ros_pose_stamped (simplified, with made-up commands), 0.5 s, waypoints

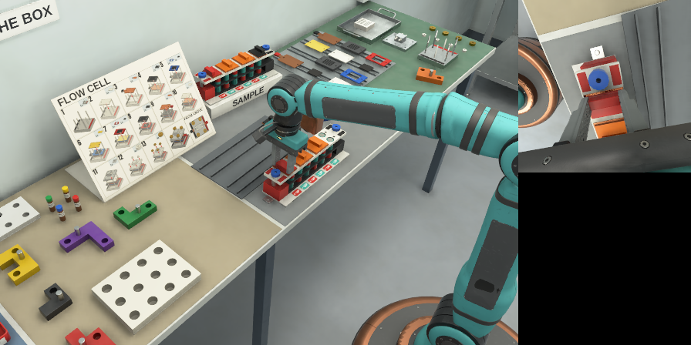R 574 244 96, 0 0 -100, 96 29 0, 39. Camera -273 859 1030, 62 -39 -68, -51 -86 3
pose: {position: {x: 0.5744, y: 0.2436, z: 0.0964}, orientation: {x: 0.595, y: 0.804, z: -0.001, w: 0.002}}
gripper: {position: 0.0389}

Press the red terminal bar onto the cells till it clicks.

pose: {position: {x: 0.5746, y: 0.2438, z: 0.0901}, orientation: {x: 0.595, y: 0.804, z: 0.000, w: 0.001}}
gripper: {position: 0.0290}
